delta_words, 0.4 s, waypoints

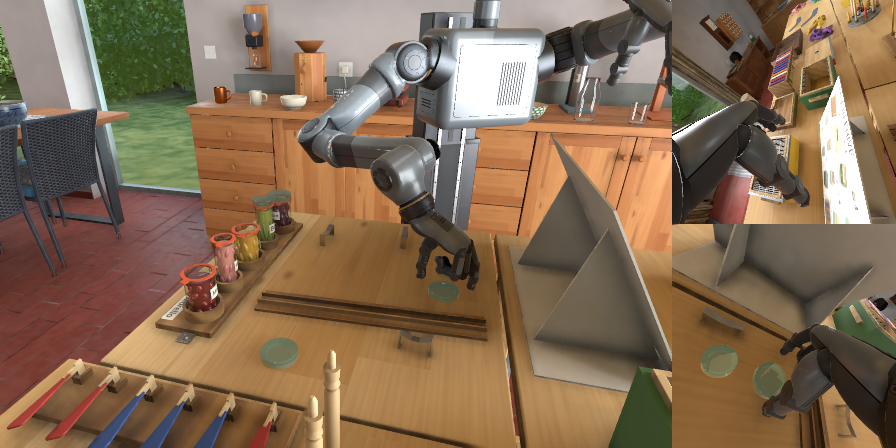R 202 419 678, 0 100 0, 86 0 -51, 51, tips 17 0 124, 28 91 125, 6 44 75, -13 40 66. L 475 74 685, 0 100 0, -25 0 97, 96, tips 17 13 122, 29 -106 123, 6 -107 125, -18 -107 121. Base. Camera 458, 0 41 91, 100 0 0

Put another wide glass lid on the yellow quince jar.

R down 7 away 1 tipaway 0 close 6t500504500i500496500m500500500r500500500 L right 0 B500500500
